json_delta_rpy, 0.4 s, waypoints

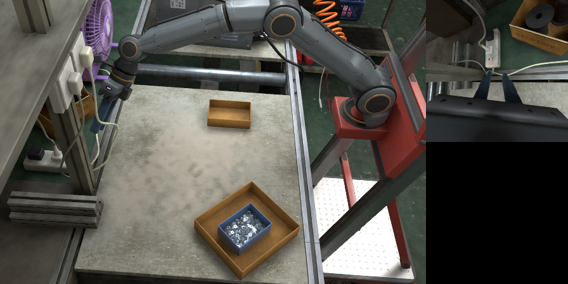R 936 169 873, 41 41 -81, -15 -85 -50, 32. Camera 569 1082 1834, 1 -68 -74, -100 -6 4

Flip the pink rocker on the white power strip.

{"arm": {"position": {"x": -50.8, "y": -50.9, "z": 24.9}, "rotation": {"roll": -3.2, "pitch": 3.6, "yaw": 0.3}, "grip": 0.87}}
